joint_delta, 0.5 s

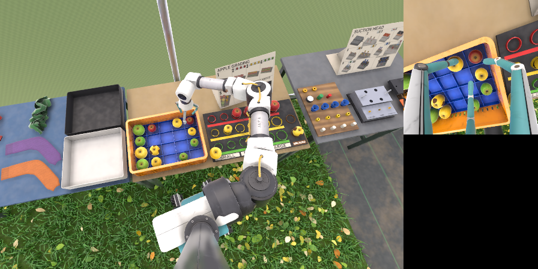R joints 77 37 -100 78 -98 67 14, 579 -154 145, 6 3 -100, -87 -49 -7, 72, tips 0 -42 199, 37 21 199, -36 21 200. Torso joints 493. Base. Camera 29 -31 1252, 33 -14 -93, -39 -92 0

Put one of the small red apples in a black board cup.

R492337518389507506397501t500500500i501500500m500500500 B500500500
